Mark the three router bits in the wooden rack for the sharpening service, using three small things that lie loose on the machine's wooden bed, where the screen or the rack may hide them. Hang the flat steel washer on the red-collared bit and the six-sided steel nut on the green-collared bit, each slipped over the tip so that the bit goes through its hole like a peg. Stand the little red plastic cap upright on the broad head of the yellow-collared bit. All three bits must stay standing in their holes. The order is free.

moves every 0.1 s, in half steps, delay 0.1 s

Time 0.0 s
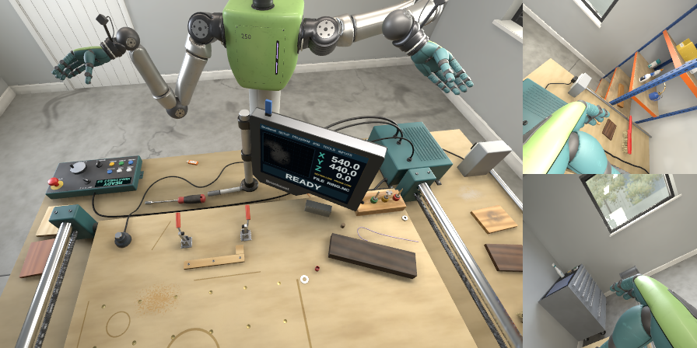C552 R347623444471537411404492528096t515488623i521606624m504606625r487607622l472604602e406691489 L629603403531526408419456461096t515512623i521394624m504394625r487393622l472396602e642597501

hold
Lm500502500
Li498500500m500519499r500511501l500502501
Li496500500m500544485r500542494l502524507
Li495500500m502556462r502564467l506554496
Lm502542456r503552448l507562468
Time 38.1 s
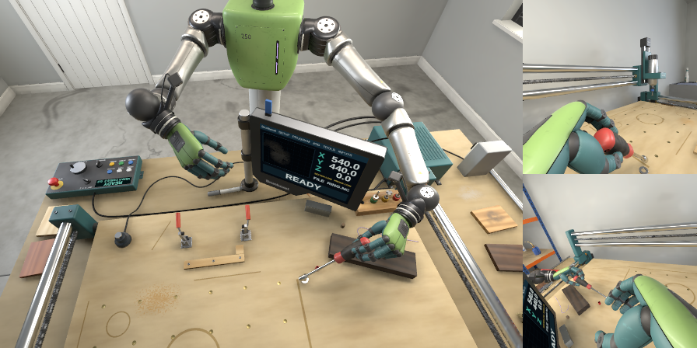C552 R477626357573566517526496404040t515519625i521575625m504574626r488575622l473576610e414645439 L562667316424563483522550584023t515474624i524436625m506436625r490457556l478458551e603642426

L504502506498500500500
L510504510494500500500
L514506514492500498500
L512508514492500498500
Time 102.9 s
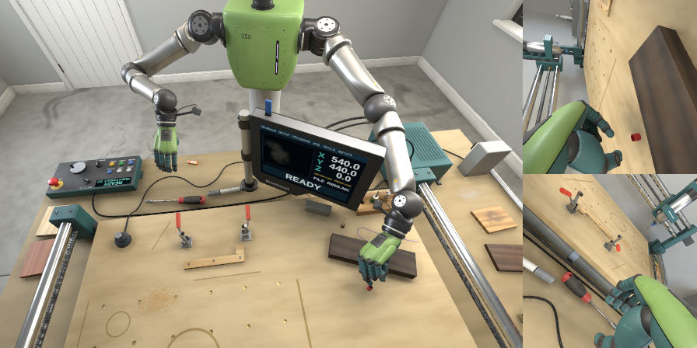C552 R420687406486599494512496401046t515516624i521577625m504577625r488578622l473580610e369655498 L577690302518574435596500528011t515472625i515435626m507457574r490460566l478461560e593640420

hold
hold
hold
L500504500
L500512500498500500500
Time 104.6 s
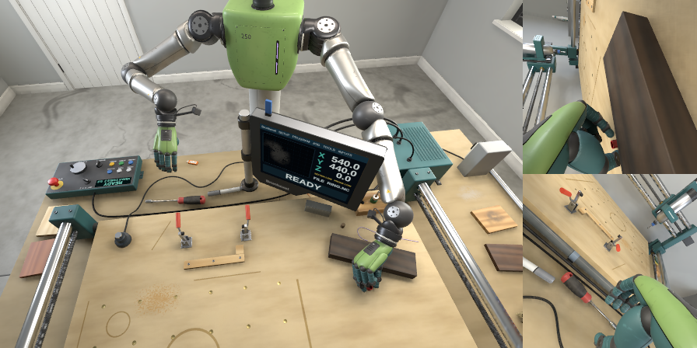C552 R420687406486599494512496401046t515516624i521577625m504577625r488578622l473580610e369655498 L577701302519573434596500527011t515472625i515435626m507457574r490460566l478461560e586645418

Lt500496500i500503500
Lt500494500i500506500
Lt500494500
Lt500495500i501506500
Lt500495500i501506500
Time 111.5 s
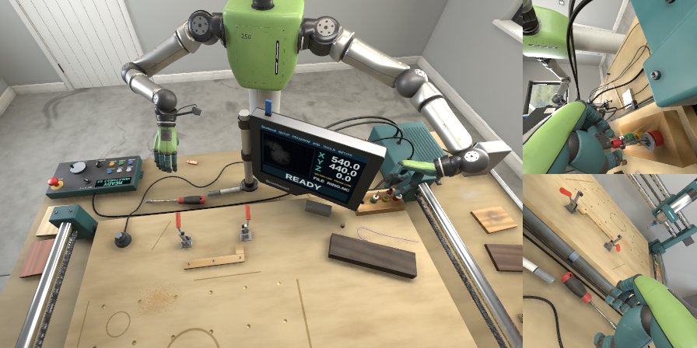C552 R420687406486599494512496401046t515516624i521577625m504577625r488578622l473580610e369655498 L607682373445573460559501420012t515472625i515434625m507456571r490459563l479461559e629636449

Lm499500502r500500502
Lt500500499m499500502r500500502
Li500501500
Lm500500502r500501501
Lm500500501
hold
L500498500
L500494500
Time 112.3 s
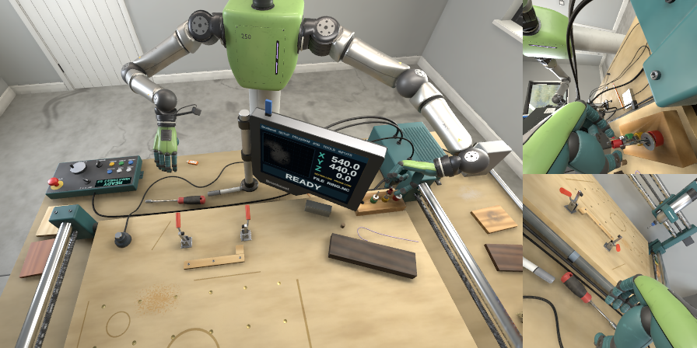C552 R420687406486599494512496401046t515516624i521577625m504577625r488578622l473580610e369655498 L607682373445573460559501420012t515472624i515435625m506457574r490460566l478461560e629636449

L500488500
L500482500
L504474502500498500500t500506500i500493500
L508464504500496500500t500509500i500491500
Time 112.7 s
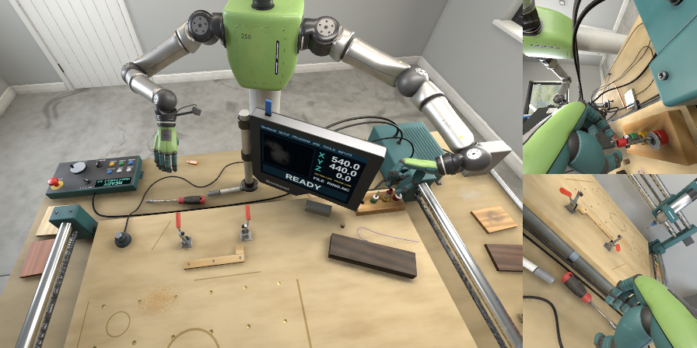C552 R420687406486599494512496401046t515516624i521577625m504577625r488578622l473580610e369655498 L607678373445573460560501420013t515473624i515434625m506457574r490460566l478461560e630634450

L516454506500492500500
L522446508500488500500
L528440510500486500500
L532434512500484500500
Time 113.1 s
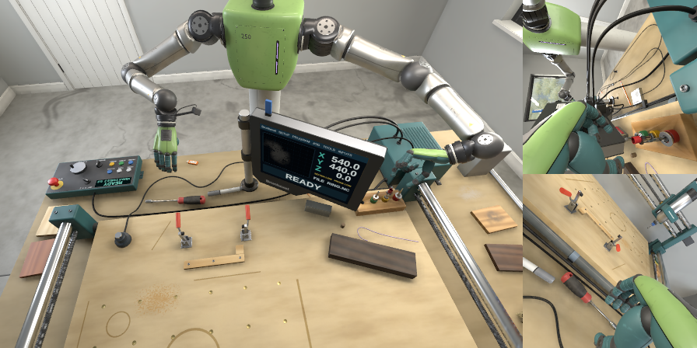C552 R420687406486599494512496401046t515516624i521577625m504577625r488578622l473580610e369655498 L612667374449573455566500425025t515481624i515426625m506457574r490460566l478461560e633630455

L532436512500484500500
L528446510500486500500
L522460508500488500500
L514474504500492500500
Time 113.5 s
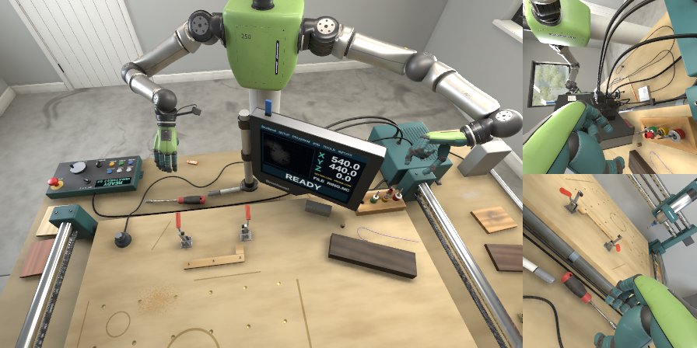C552 R420687406486599494512496401046t515516624i521577625m504577625r488578622l473580610e369655498 L618655376454573450574500432025t515481624i515426625m506457574r490460566l478461559e637626460

L506488502
L502496500
hold
hold
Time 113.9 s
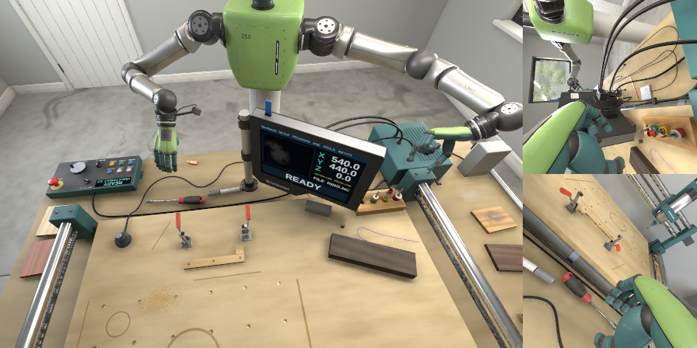C552 R420687406486599494512496401046t515516624i521577625m504577625r488578622l473580610e369655498 L619653377455573449575500433025t515481624i515426625m506457574r490460566l478461560e637625461

hold
hold
hold
hold
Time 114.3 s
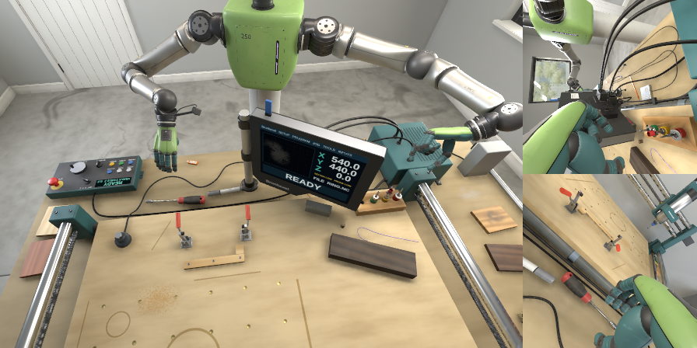C552 R420687406486599494512496401046t515516624i521577625m504577625r488578622l473580610e369655498 L619653377455573449575500433025t515481624i515426625m506457574r490460566l478461560e637625461

hold
hold
hold
hold
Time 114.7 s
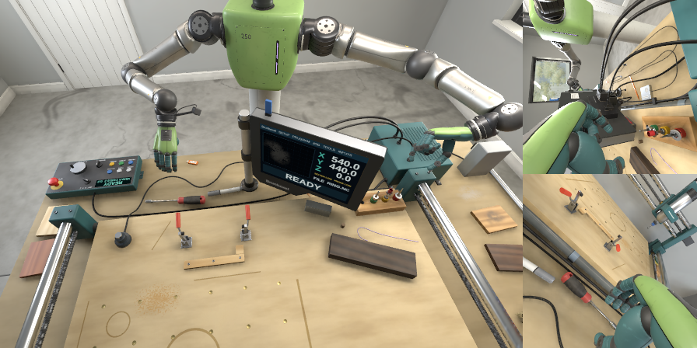C552 R420687406486599494512496401046t515516624i521577625m504577625r488578622l473580610e369655498 L619653377455573449575500433025t515481624i515426625m506457574r490460566l478461560e637625461

done
